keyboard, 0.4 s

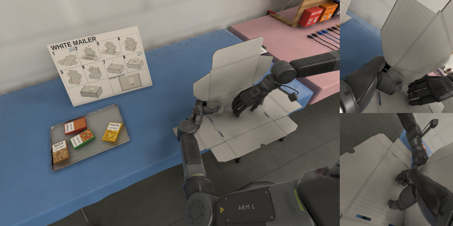R 302 677 542, -4 99 10, -94 0 -33, 62, tips 15 9 124, 21 89 125, 4 84 125, -12 85 122, -28 87 109. L 167 636 559, 90 26 35, 36 0 -93, 24, tips 14 -25 124, 21 -65 125, 4 -63 125, -13 -61 122, -27 -102 103. Base. Camera 1454, -5 77 63, 100 6 0

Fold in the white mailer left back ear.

R> x3 L> a33 r6 s24 k3 e2 j7 z43 thumb 1 22 0 index 0 -24 0 middle 0 -26 -1 ring 0 -29 -1 little 0 0 1
